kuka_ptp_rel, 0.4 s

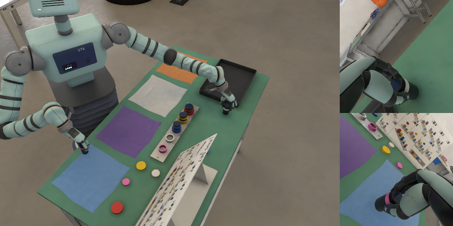R joints 33 39 -29 129 68 -108 67, 430 -128 96, 0 0 -100, 90 43 0, 22, tips 12 21 104, 17 56 105, 4 56 105. L joints 29 52 8 64 58 -76 34, 543 605 54, 0 0 -100, -88 -48 0, 27, tips 12 -19 104, 18 -58 105, 3 -59 105. Torso joints 256. Base. Camera 1206 -125 1103, -56 33 -76, 50 87 0

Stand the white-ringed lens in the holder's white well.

R: GRIP(7.0)
L: PTP_REL {A1 0.29, A2 1.03, A3 0.54, A4 4.61, A5 2.13, A6 -5.82, A7 3.92}
L: GRIP(11.9)
L: SET_thumb({thumb_x 0.7, thumb_y -3.9, thumb_z -2.0})
L: SET_index({index_x -0.1, index_y 3.1, index_z -1.9})
L: SET_middle({middle_x 0.6, middle_y 1.9, middle_z -0.8})
